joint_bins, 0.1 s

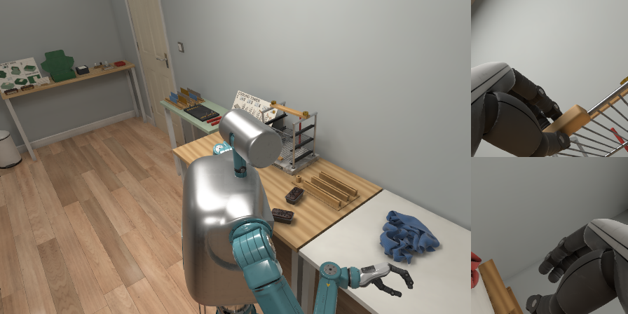R joints 28 42 -58 121 -52 -79 66, 520 -248 949, 72 -45 -53, 63 11 77, 28, tips 15 25 125, 21 69 126, 5 68 125. L joints 21 12 105 115 80 -74 -58, 213 674 1075, 78 52 -35, -27 -23 -93, 9, tips 15 -32 125, 23 -54 125, 4 -56 125. Torso joints 305. Base. Camera -8 -844 1871, 7 85 -52, 99 -12 -8

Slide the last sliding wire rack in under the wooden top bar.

128 128 128 128 128 128 128 74 128 128 128 128 128 128 128 128 128 130 124 133 118 141 127 111 0 128 128 128 128 128 128 128 128 128 128 128 128 128
